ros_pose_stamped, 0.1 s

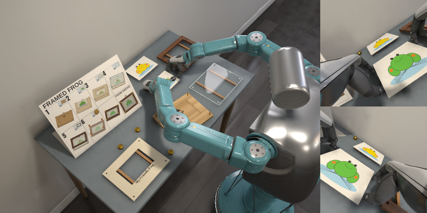R 718 -84 16, 0 20 -98, 100 0 0, 30, tips 15 16 124, 15 77 125, 6 44 74. L 717 97 15, 0 -19 -98, -100 -1 0, 29, tips 15 -17 124, 15 -78 125, 6 -43 74. Base. Camera 40 830 1234, 39 -46 -80, -77 -64 -1
right_pose: {position: {x: 0.7176, y: -0.0843, z: 0.0161}, orientation: {x: -0.704, y: -0.703, z: -0.070, w: 0.073}}
right_gripper: {position: 0.0296}
right_thumb: {thumb_x: 0.0148, thumb_y: 0.0159, thumb_z: 0.1241}
right_index: {index_x: 0.0148, index_y: 0.0775, index_z: 0.1252}
right_middle: {middle_x: 0.0062, middle_y: 0.0436, middle_z: 0.0744}
left_pose: {position: {x: 0.7169, y: 0.0972, z: 0.0152}, orientation: {x: 0.707, y: -0.700, z: 0.069, w: 0.070}}
left_gripper: {position: 0.0288}
left_thumb: {thumb_x: 0.0150, thumb_y: -0.0166, thumb_z: 0.1243}
left_index: {index_x: 0.0149, index_y: -0.0775, index_z: 0.1254}
left_middle: {middle_x: 0.0062, middle_y: -0.0434, middle_z: 0.0744}
base: {forward: 0.0000, left: 0.0000, turn_left: 0.000}

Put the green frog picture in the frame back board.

right_pose: {position: {x: 0.7177, y: -0.0821, z: 0.0195}, orientation: {x: -0.704, y: -0.703, z: -0.070, w: 0.073}}
right_gripper: {position: 0.0297}
right_thumb: {thumb_x: 0.0147, thumb_y: 0.0163, thumb_z: 0.1242}
right_index: {index_x: 0.0146, index_y: 0.0778, index_z: 0.1252}
right_middle: {middle_x: 0.0062, middle_y: 0.0438, middle_z: 0.0746}
left_pose: {position: {x: 0.7173, y: 0.0955, z: 0.0200}, orientation: {x: 0.707, y: -0.700, z: 0.070, w: 0.069}}
left_gripper: {position: 0.0286}
left_thumb: {thumb_x: 0.0154, thumb_y: -0.0169, thumb_z: 0.1245}
left_index: {index_x: 0.0152, index_y: -0.0772, index_z: 0.1254}
left_middle: {middle_x: 0.0062, middle_y: -0.0432, middle_z: 0.0745}
base: {forward: -0.0001, left: 0.0000, turn_left: 0.000}
